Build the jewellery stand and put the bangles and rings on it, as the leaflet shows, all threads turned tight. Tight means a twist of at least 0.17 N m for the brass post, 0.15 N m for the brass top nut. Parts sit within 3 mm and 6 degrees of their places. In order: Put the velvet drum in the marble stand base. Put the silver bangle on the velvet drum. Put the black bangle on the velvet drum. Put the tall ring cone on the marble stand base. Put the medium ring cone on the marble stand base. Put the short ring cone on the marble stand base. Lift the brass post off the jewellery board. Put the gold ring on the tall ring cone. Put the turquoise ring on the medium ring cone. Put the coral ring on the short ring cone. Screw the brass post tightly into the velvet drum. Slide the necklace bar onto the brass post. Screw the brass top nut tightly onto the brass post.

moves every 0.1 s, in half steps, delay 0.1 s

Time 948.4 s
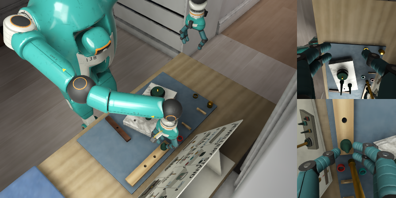C551 R509733385492600506428490569023t500480646i512520647m488519647e442662397 L546692490500600501573501431059t500539645i512462646m488462647e539625563

R499516499
hold
hold
hold
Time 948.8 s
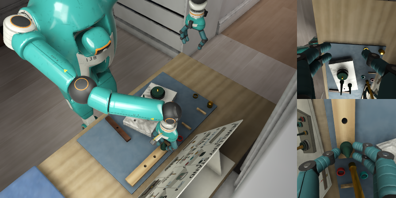C551 R509735384493600506428490569023t500480646i512520647m488519647e442663397 L546692490500600501573501431059t500539645i512462646m488462647e539625563

Rt500504500i500495500m500495500
R500500500500498500500t500505500i500494500
Rt500505500i500494500m500495500
Rt500505500i500494500m500494500
Rt500504499i500497499m500497499
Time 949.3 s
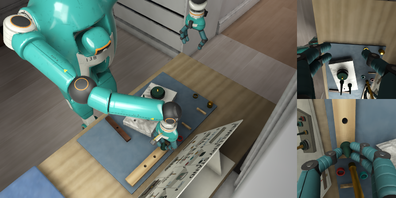C551 R509735384492600506428490569012t500485646i512513647m488514647e442663397 L546692490500600501573501431059t500539645i512462646m488462647e539625563

R501494501t500513495i500489496m500489496
R501476501t500520490i500484493m500484493
R496456504i500486494e488474479
R480448522t500517492
